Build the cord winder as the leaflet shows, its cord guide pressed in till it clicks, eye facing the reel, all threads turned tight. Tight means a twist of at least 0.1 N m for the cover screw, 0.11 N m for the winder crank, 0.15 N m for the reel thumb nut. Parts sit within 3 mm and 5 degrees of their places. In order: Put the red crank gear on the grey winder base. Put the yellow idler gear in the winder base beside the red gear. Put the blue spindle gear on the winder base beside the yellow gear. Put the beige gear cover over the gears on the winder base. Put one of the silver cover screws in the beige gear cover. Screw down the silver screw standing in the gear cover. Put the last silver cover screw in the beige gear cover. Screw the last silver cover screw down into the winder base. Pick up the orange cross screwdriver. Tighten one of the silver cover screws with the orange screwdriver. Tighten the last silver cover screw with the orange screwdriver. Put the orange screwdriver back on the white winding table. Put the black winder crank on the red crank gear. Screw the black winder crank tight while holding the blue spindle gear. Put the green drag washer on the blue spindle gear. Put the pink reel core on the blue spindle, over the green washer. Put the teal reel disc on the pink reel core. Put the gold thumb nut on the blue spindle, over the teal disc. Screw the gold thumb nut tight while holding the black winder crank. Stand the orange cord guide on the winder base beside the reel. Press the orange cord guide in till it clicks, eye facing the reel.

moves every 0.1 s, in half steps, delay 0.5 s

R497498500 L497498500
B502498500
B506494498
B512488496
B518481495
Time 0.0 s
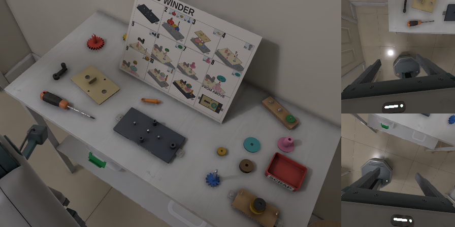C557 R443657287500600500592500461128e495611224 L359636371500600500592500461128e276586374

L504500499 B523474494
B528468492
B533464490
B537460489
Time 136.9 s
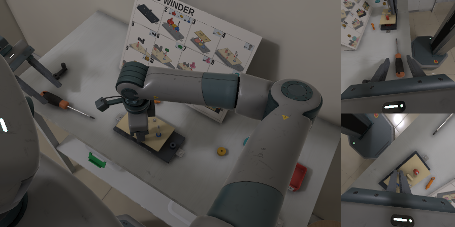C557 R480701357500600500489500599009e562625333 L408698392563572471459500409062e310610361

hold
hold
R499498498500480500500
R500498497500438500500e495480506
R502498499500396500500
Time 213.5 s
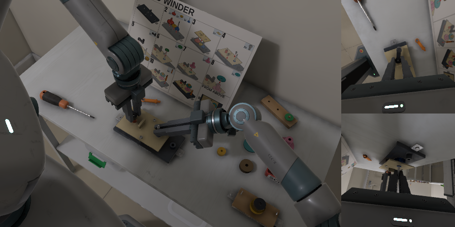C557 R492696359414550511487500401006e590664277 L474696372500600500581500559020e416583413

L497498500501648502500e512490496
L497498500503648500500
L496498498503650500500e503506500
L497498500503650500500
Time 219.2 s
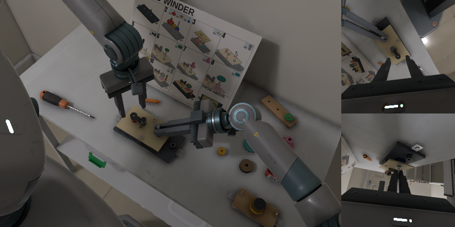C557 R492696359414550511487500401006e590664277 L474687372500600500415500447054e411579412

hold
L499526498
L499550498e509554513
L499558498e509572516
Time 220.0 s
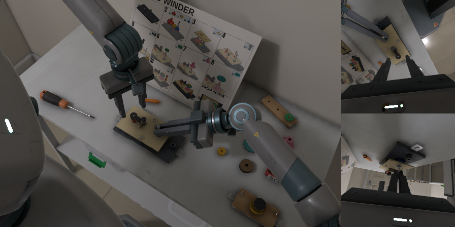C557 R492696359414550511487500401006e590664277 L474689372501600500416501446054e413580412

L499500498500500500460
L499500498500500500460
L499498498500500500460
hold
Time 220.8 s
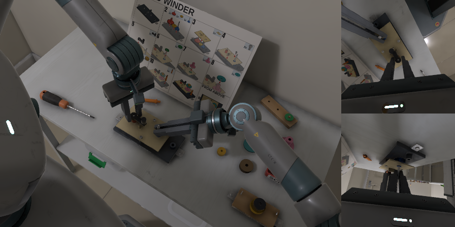C557 R492696359414550511487500401006e590665277 L474696372500600500416500446021e413589414

L499498498500642500500e511480495
L499498498500648500500
L499498498500650500500e511480495
L499498498500652500500
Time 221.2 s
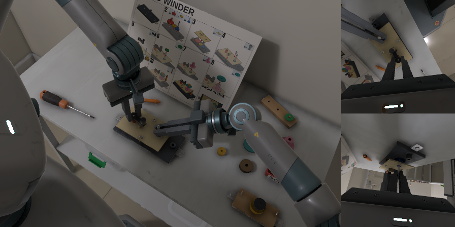C557 R492696359414550511487500401006e590664277 L474696372500600500410500456020e413589414

L496498498500652500500e511480495
L496498498500652500500
L496498498502652499500e514480492
L497498500503652500500
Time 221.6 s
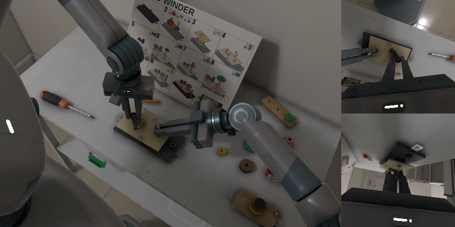C557 R492696359414550511487500401006e590665277 L475696372500600500408500539020e414586413

L497498500503652500500e519480492
L497498500501652502500
L497498500501652502500e514480492
L496498501501652502500
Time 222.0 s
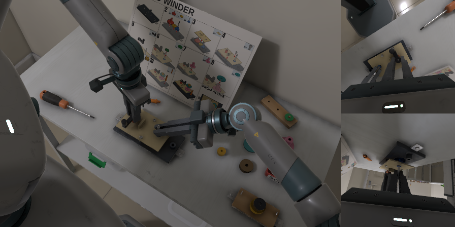C557 R492696359414550511487500401006e590664277 L475696371500600500457501590020e416583413

L496498501501652502500e514480492
L497498502503652500500
L497498502503652500500e516480491
L498498501503652500500
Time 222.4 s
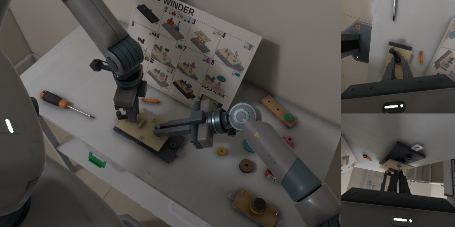C557 R492696359414550511487500401006e590664277 L475696371500600500546500589020e418580412

L498498501503652500500e518478490
L498498501503652500500
L498498501503652500500e500506503
L498498501503652500500
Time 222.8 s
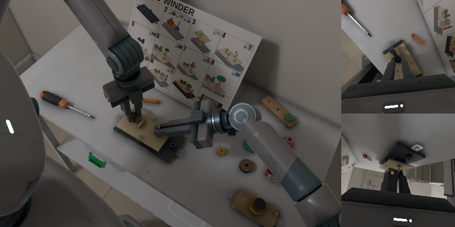C557 R492696359414550511487500401006e590664277 L474696371500600499593500537020e419578411

L498498501501654502500
L498498501500654500500
L500498500500654500500e508488494
L500498500502654499500
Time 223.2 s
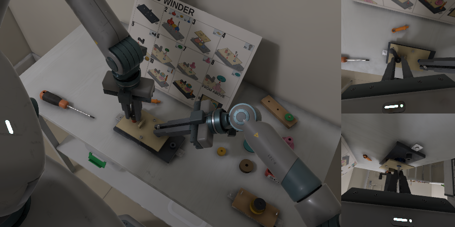C557 R492696359414550512486500401007e590664277 L474696371500600500591499458020e420575410

L500498500502650499500e513480491
L500498500502614499500
L500498500500570500500
hold
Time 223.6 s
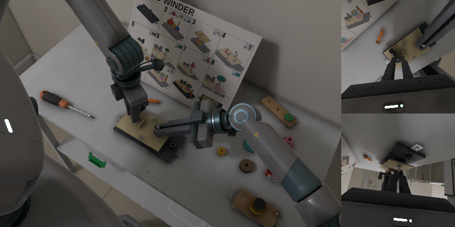C557 R492696359414550512487500401007e590664277 L474696371500600500533500405020e420576410

L499498498500514500500
hold
hold
L499498498502518499500e496510505
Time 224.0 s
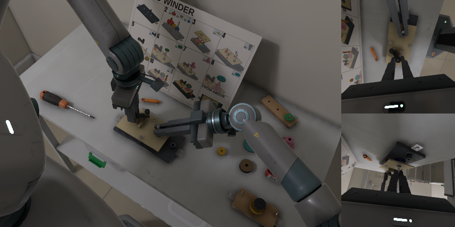C557 R492696359414550512486500401006e590665277 L474696371500600500459500409020e422573409

L499498498502532499500e501502502
L499498498500530500500
L500498500500522500500
hold
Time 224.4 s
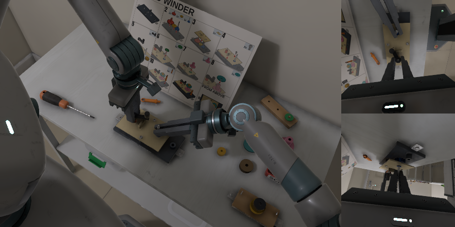C557 R492696359414550512487500401006e590664277 L474696371500600500455500411020e422573409

hold
hold
hold
R499500498502498499518 L499498498502502499514
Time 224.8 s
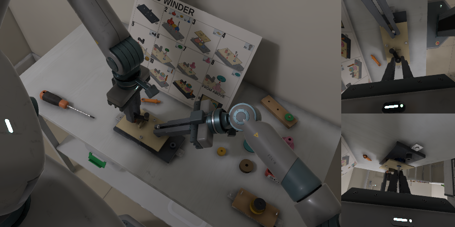C557 R492696359414550512487500401006e590664277 L474696371500600500444500417020e422573409

hold
hold
R499498498500500500500
hold
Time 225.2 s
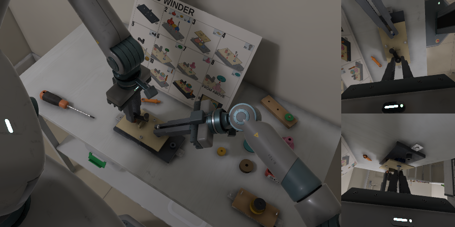C557 R492696359414550512487500401006e590664277 L474696371500600500442500418020e422573409

hold
R499496498 L499498496e510488493
R499484498 L500486493498502501500e556420454
R499470498 L498476497500500500500e578380426
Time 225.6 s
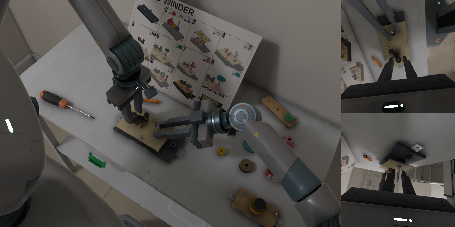C557 R492696359414550511487500401024e590664277 L474696372500600501442500419034e422573409

R499460498 L497472500e565390430
R499468496 Le537436455
hold
hold
hold
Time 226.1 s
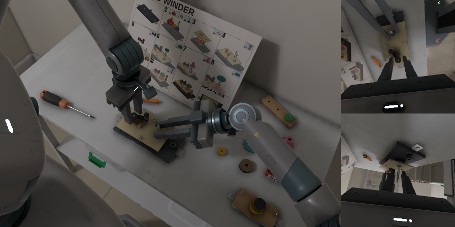C557 R491695360414550511487500401024e591664277 L474696371500600500441500419034e428564404

hold
hold
R499474498 L499494498500480500500e479520519
R504454499501496494500 L499490498500458500500e456538535
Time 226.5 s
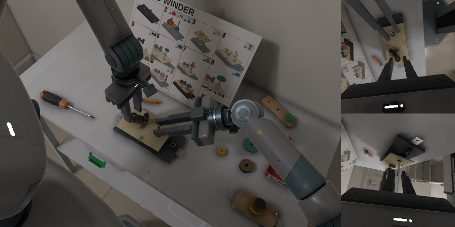C557 R492691359414550511487500401024e591662278 L474693371500600500442500419034e433556398

R540448501500474473500 L499478498500426500500e427564553
R583456503499448447518 L496466501500404500509e408576557
R629472510504430429500 L489454512500394500500e391578554
R661484514510422420500 L478446528500396500500e378572546
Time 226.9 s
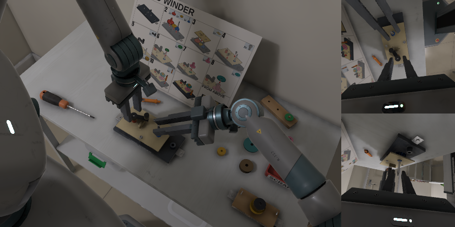C557 R492690359414550511487500401024e592662278 L474693371500600501443500418034e432556398

R679496519517422420500 L455440561500402500500e346566537
R689500522523426425500 L431440593500406500500e324550521
R690506528528430432500 L413450620500404500500e314548506
R688508532531434439500 L402464632500400500500e317552494
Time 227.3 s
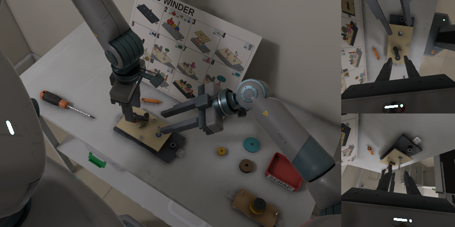C557 R502684360425567496508502400042e594648290 L474688371500600500485500401043e420566406

R686512536533440445500 L402482635500394500500
R685516537534446454500 L405500630500392500500e365558482
R683520538531454461500 L423520606501408502500e400560487
R679522536527462472500 L442532575501432502500e438552492
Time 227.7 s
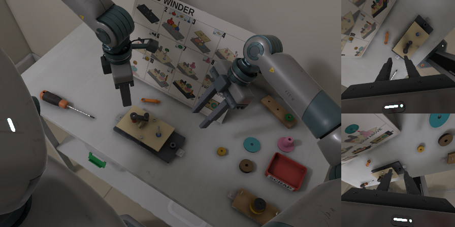C557 R529684364462591482547502412042e593630300 L466679384500600500537500407043e394575410

R675528534518474480500 L468528542501460502500e470540499
R668534531 L485516520e491520501
R662544528505494494500
R647554524
